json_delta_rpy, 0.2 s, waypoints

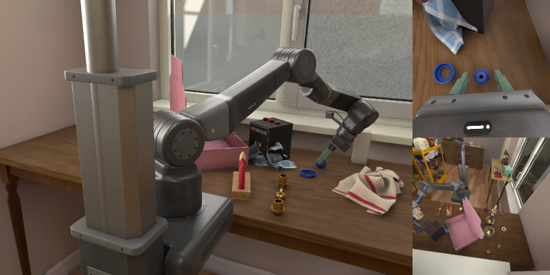R 677 -303 899, 8 53 -85, 99 -14 0, 61. Base. Camera -625 -395 1373, 87 39 -31, 41 -91 2

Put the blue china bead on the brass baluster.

{"arm": {"position": {"x": 0.7, "y": -0.2, "z": -14.2}, "rotation": {"roll": -0.1, "pitch": -0.1, "yaw": 0.0}}, "base": {"forward": 0.0, "left": 0.1, "turn_left": 0.0}}
